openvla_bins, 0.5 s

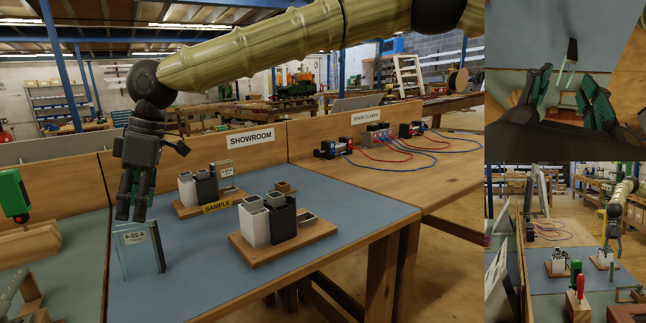R -209 85 476, -22 95 21, 17 25 -95, 54. Camera 350, -9 -96 -27

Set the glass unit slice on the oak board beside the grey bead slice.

127 130 127 127 127 128 122
